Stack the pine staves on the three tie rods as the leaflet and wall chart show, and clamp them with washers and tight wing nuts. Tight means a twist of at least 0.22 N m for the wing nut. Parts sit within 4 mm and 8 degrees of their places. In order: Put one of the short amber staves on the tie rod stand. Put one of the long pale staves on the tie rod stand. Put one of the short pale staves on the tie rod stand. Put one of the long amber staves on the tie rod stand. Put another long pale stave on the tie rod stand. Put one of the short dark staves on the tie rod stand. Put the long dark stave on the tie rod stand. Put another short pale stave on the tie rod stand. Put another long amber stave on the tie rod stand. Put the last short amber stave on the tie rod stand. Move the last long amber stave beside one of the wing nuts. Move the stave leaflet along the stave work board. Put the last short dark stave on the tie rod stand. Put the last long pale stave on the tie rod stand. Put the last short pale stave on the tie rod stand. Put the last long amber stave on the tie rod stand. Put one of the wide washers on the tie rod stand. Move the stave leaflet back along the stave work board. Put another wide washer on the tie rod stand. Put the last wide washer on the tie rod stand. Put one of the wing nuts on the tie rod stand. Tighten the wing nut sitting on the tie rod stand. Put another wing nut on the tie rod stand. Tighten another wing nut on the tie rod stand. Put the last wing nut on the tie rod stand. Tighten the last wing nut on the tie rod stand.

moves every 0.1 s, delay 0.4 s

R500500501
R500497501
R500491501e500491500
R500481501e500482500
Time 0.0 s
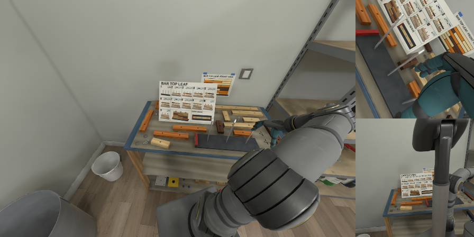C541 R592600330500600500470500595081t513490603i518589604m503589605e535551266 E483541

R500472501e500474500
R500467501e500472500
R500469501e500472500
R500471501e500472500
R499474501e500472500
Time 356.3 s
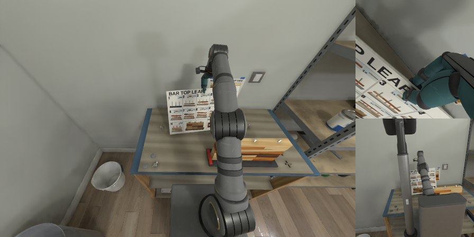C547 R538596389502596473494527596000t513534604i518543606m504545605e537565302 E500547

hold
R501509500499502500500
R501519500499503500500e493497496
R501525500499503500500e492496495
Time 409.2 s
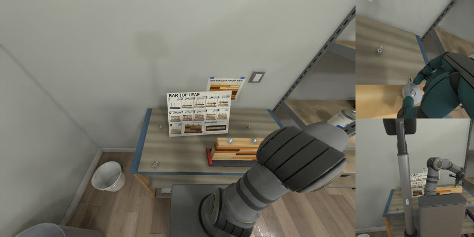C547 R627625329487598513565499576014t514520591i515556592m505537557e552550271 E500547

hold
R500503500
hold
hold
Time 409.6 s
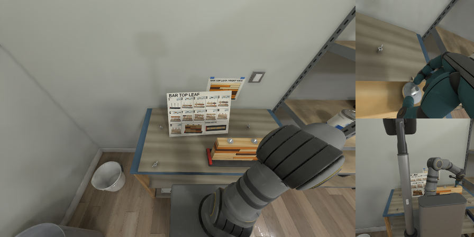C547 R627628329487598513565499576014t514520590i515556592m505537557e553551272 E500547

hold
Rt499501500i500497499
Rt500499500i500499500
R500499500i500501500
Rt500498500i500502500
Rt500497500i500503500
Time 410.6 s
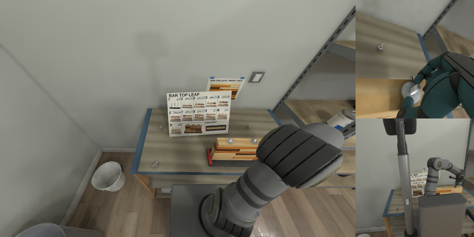C547 R627629329487598513565499576015t514519590i514557592m505537557e553551273 E500547

Rm500500503
hold
hold
R500487501
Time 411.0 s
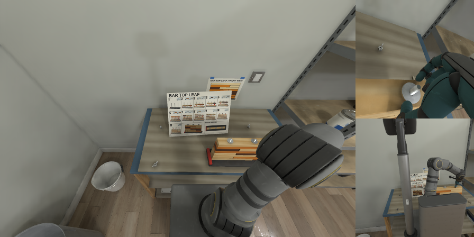C547 R626629329487598513565499576025t513513590i514564592m505537559e553551272 E500547

R496476504
R482472513
R466477525
R453487534
R447494539
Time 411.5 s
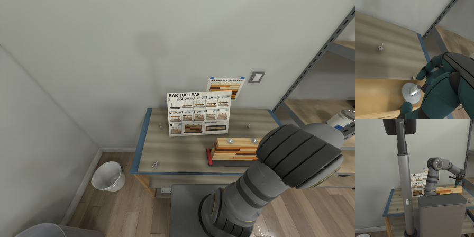C547 R626627329487598513565499576026t513513590i513566591m505537562e552550271 E500547

R444500540
R443502540
R443502539
R442502537
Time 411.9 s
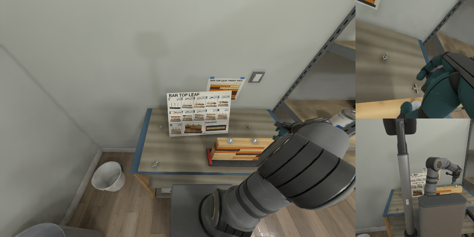C547 R616620336487598512565499576026t513513590i513566591m505537562e548549263 E500547

R440500534
R438499531
R437497529
R437496527
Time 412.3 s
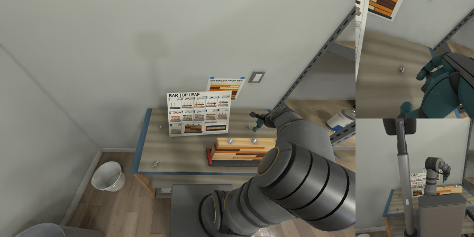C547 R599620348487598512565499576026t513513590i513566591m505537562e546549261 E500547

R436495525
R436494523
R435493521
R435492520
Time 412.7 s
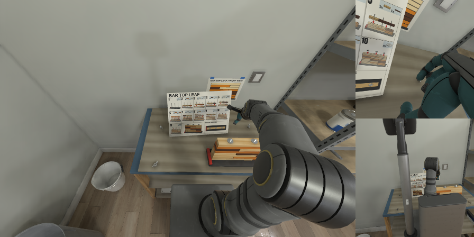C547 R576620360487598512564499576026t513513590i513566591m505537562e544548262 E500547

R435492519
R435491518
R434491517
R434490516
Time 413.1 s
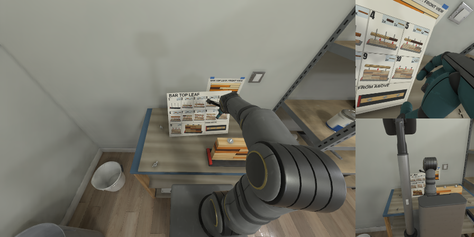C547 R554618367487598512565499576026t513513590i513566591m505537562e542549265 E500547

R434490515
R434490514
R434490514
R434490514
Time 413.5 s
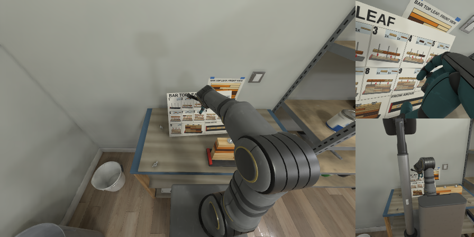C547 R535615372487598512565499576026t513513590i513566591m505537562e539549270 E500547

R434492514
R435496514
R435504514
R437513513
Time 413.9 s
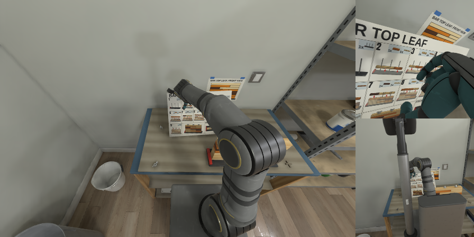C547 R513612377487598512565499576026t513513590i513566591m505537562e534552278 E500547

R444528512500501500500
R452541510500502500500
R465553508498504498500
R476560506496507496500
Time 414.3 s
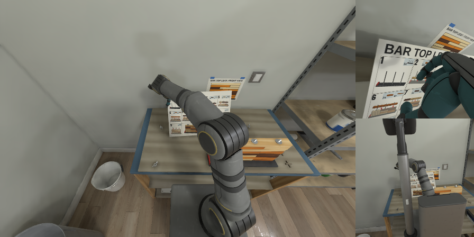C547 R488611382487598512565499576026t513513590i513566591m505537562e522561291 E500547

R487565504494510495500
R494567502494511494500
R498568501493511494500
R500566501494510495500
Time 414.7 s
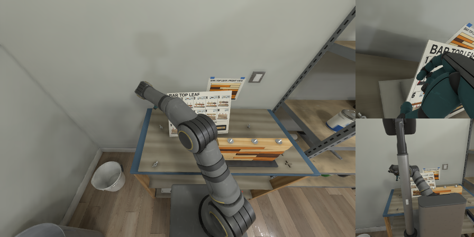C547 R473624385489599511567499574026t513513590i513566591m505537562e511573300 E500547

R500558501495508496500
R500547500497506498500
R501530500498503499500
hold
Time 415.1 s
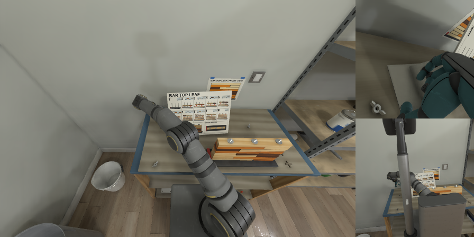C547 R470647385497600504576500565026t513513590i513566591m505537562e503591306 E500547

hold
hold
hold
hold
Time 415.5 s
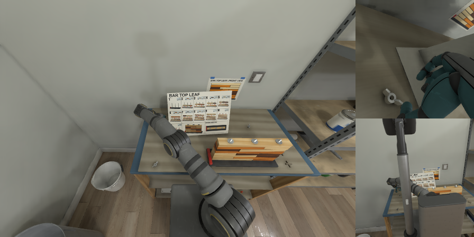C547 R470661385500600500580500560026t513513590i513566591m505537562e501601308 E500547

hold
hold
R501498500
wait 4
Rt501499503i500503504m500500503
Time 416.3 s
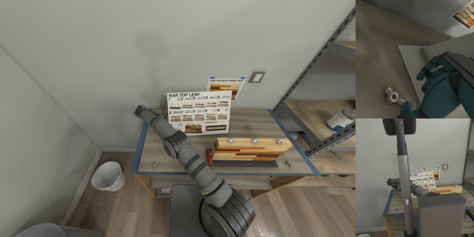C547 R470662385500600500580500560026t513513590i513566591m505537562e501602308 E500547

Rt501493510i500510511m499501517
Rt501485513i502518513m498518535
Rt500480510i503519508m498546539
Rt501483503i504511502m499546525
Rt499491500i503504500m500533508
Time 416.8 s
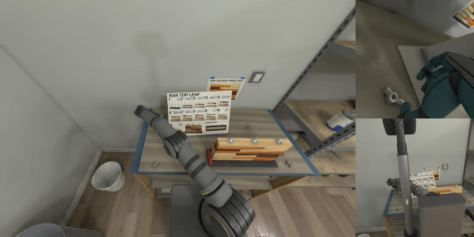C547 R470662385500600500580500560028t513512592i513568594m505537564e501602308 E500547

Rt499496499i502501500m500517500
hold
hold
R502502500t499507501i500498501m500497500
